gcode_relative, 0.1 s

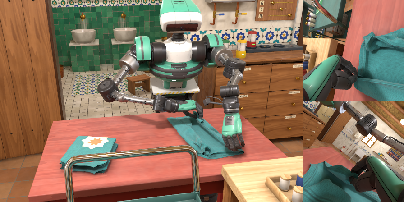R 443 23 46, -10 56 -82, -14 81 57, 0, tips 16 45 122, 22 60 125, 4 57 125, -13 53 122, -28 55 109. L 725 101 37, -8 38 -92, -82 50 28, 0, tips 15 -48 122, 22 -56 125, 3 -55 124, -12 -51 121, -27 -53 109. Base. Camera 1730 -342 644, -93 11 -36, 12 99 -1

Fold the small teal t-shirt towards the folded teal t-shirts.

T1 G91 G1 X-0.2 Y-1.2 Z-3.8 A1.3 B-0.1 C0.0 S0.0
T2 G91 G1 X0.7 Y-0.3 Z-2.9 A0.6 B-0.3 C0.0 S0.0
